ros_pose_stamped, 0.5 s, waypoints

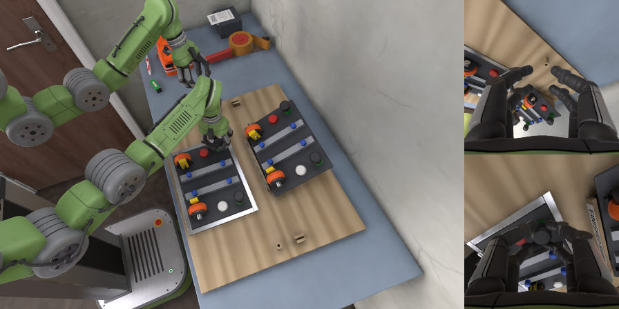R 548 86 69, 0 0 -100, 86 -51 0, 9, tips 19 -12 146, 18 13 145, -18 9 145, -18 -7 145. L 566 291 167, 19 -24 -95, 79 61 0, 27, tips 18 22 147, 18 -22 147, -18 -22 146, -18 21 147. Base. Camera 470 -411 856, 12 48 -87, 93 -37 -8
right_pose: {position: {x: 0.5476, y: 0.0861, z: 0.0687}, orientation: {x: 0.868, y: 0.496, z: -0.002, w: 0.001}}
right_gripper: {position: 0.0093}
right_thumb: {thumb_x: 0.0194, thumb_y: -0.0122, thumb_z: 0.1456}
right_index: {index_x: 0.0184, index_y: 0.0131, index_z: 0.1452}
right_middle: {middle_x: -0.0184, middle_y: 0.0086, middle_z: 0.1446}
right_ring: {ring_x: -0.0184, ring_y: -0.0068, ring_z: 0.1447}
left_pose: {position: {x: 0.5656, y: 0.2913, z: 0.1671}, orientation: {x: 0.434, y: 0.887, z: -0.069, w: 0.140}}
left_gripper: {position: 0.0275}
left_thumb: {thumb_x: 0.0183, thumb_y: 0.0218, thumb_z: 0.1470}
left_index: {index_x: 0.0184, index_y: -0.0217, index_z: 0.1468}
left_middle: {middle_x: -0.0184, middle_y: -0.0219, middle_z: 0.1465}
left_ring: {ring_x: -0.0184, ring_y: 0.0215, ring_z: 0.1466}
base: {forward: 0.0000, left: 0.0000, turn_left: 0.000}

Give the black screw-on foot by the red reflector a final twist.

right_pose: {position: {x: 0.5484, y: 0.0858, z: 0.0688}, orientation: {x: 0.869, y: 0.496, z: -0.003, w: 0.001}}
right_gripper: {position: 0.0162}
right_thumb: {thumb_x: 0.0195, thumb_y: -0.0150, thumb_z: 0.1459}
right_index: {index_x: 0.0184, index_y: 0.0170, index_z: 0.1456}
right_middle: {middle_x: -0.0184, middle_y: 0.0126, middle_z: 0.1452}
right_ring: {ring_x: -0.0184, ring_y: -0.0109, ring_z: 0.1452}
left_pose: {position: {x: 0.5660, y: 0.2916, z: 0.1668}, orientation: {x: 0.434, y: 0.887, z: -0.069, w: 0.140}}
left_thumb: {thumb_x: 0.0182, thumb_y: 0.0220, thumb_z: 0.1469}
left_index: {index_x: 0.0184, index_y: -0.0220, index_z: 0.1469}
left_middle: {middle_x: -0.0184, middle_y: -0.0221, middle_z: 0.1464}
left_ring: {ring_x: -0.0184, ring_y: 0.0220, ring_z: 0.1467}
